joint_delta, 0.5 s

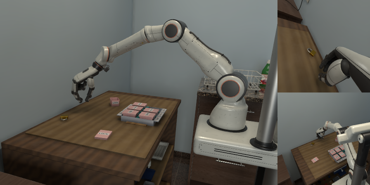R joints 11 45 69 23 45 -81, 835 -56 96, 7 -10 -99, 83 56 0, 14, tips 21 47 176, 34 84 178, 9 81 178, -14 57 94, -30 55 85. Torso joints 502. Base. Camera 153 1012 459, 30 -92 -25, -95 -32 4

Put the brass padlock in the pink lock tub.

R500500500500500501486t500507500i500492500m500495500r500500500l500500500 B500500500
